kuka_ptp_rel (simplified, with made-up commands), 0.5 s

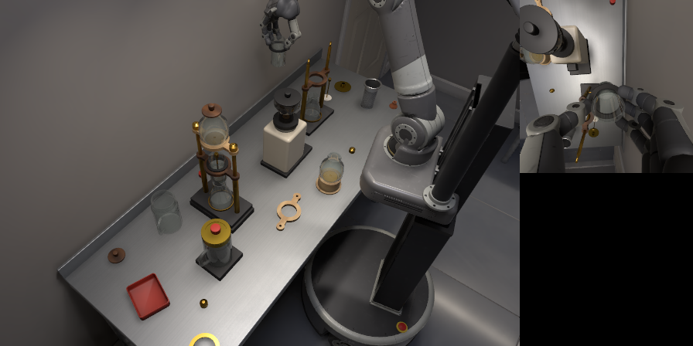R joints 21 24 -7 81 -18 88 -37, 599 -245 1213, 5 6 -100, 95 -32 3, 50, tips 0 -35 175, 30 27 177, 0 38 178, -30 28 177. Torso joints 832. Base. Camera 123 1011 2064, 26 -59 -77, -91 -41 1

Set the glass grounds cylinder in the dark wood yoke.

PTP_REL {A1 9.96, A2 -3.31, A3 -3.12, A4 9.70, A5 3.73, A6 -7.08, A7 -11.08}
GRIP(35.4)
